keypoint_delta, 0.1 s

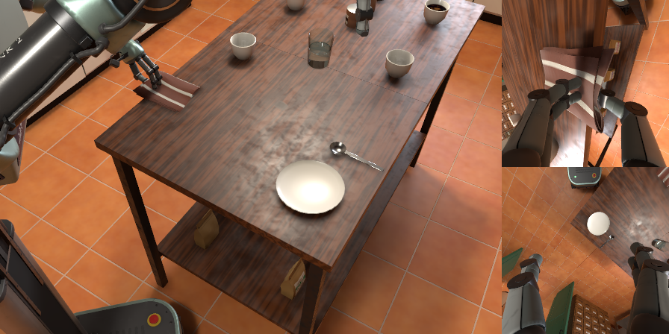R 134 360 637, 0 100 0, -21 0 98, 126, tips 0 -75 146, 12 74 147, -12 74 147. L -316 933 1149, 51 80 -33, -67 60 43, 14, tips 0 18 145, 12 -14 147, -12 -13 147. Camera 951, -1 76 65, 100 1 0

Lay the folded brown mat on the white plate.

R500500500 L498502501506494497494504505t500495500i500505500m500505500
